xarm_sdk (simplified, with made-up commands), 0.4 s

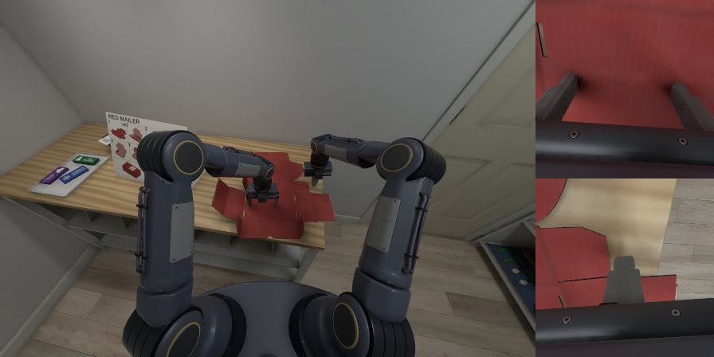R 577 -216 35, 0 -5 -100, -1 -100 5, 0. L 476 19 15, 0 0 -100, -1 -100 0, 100. Base. Head 0 49. Camera 50 -1 669, 66 0 -75, 0 -100 0
right.set_servo_cartesian([576.6, -215.7, 35.2, 177.0, -0.2, -0.6])
right.set_gripper_position(0)
left.set_servo_cartesian([476.1, 19.2, 14.8, 180.0, 0.1, -0.6])
left.set_gripper_position(772)
base.move(0.0, 0.0, 0.0)
head.move(-0.1, 48.6)

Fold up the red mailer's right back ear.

right.set_servo_cartesian([577.0, -213.8, 25.9, 177.0, -0.1, -0.6])
left.set_servo_cartesian([475.9, 19.6, 6.2, 180.0, 0.2, -0.5])
base.move(0.0, 0.1, 0.0)
